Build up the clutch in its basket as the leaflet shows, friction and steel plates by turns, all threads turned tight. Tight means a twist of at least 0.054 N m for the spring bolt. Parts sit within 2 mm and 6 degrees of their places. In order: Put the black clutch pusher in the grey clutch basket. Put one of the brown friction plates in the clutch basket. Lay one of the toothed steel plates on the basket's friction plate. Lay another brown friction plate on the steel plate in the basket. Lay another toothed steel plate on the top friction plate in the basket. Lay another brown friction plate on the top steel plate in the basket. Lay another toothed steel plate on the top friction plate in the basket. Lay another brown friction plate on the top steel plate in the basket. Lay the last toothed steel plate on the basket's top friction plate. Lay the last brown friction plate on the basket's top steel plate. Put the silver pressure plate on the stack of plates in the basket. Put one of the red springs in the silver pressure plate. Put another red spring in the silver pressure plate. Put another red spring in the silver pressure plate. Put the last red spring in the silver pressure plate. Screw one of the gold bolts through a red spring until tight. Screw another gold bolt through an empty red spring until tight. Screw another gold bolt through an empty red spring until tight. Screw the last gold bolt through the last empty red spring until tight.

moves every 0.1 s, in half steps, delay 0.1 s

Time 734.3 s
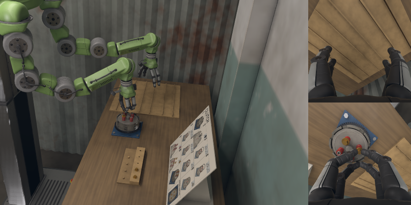C531 R481721594508600504456500590005t519489647i518511647m482506645r482495645e407682566 L508716675500600500436500576126t518576646i518424646m482429647r482572647e432664661

R498500482500612498500
R496502482500612500500
R494502482500610500500
R493502487498590500500
R493502489498564500500
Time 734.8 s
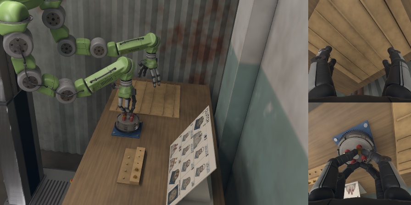C531 R481721590508600495553499585005t519489647i518511647m482506645r482495645e408685567 L508716675500600500436500576126t518576646i518424646m482429647r482572647e432664661

R495502492500534500500t499510496i501486494m500489495r500511495
R496502496500512500500
R498500496i501486494
Ri501486494
Rt500508496i501489496m500491496r500509496
R498500498498490500500t500503499i500496499m500497499r500503499
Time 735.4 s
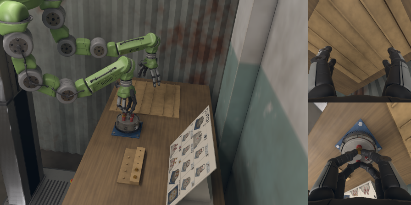C531 R481721589507600494571500571006t518489647i518511647m482506645r482495646e409685567 L508716675500600500436500576126t518576646i518424646m482429647r482572647e432664661

R500500500498476500500t500499500i500501500m500501500r500499500
R502500502500452500500t500499500i500501500m500501500r500499500
R503498506500426500500t500498500i500502500m500502500r500498500
R501498510500404500500t500498500i500502500m500502500r500498500
R499498514500390500500t500496500i500504500m500504500r500496500
